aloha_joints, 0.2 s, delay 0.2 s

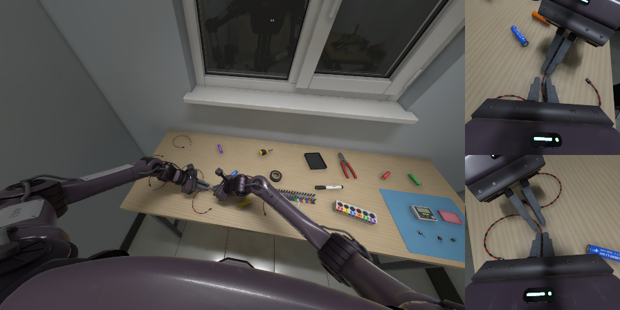R joints 28 8 -56 74 -37 -29 -153, 467 157 18, 22 63 -74, 94 -33 0, 3. L joints 41 58 -75 82 -36 23 -152, 470 199 18, 16 -72 -68, -98 -21 0, 11. Torso joints 805. Camera 131 15 711, 63 10 -77, 16 -99 0
[0.718, 1.016, -1.314, 1.439, -0.635, 0.393, -2.656, 0.10, 0.484, 0.148, -0.985, 1.297, -0.653, -0.513, -2.665, 0.03, 0.805]

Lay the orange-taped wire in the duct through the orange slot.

[0.722, 1.011, -1.317, 1.435, -0.639, 0.385, -2.656, 0.07, 0.484, 0.148, -0.985, 1.297, -0.653, -0.512, -2.665, 0.03, 0.805]
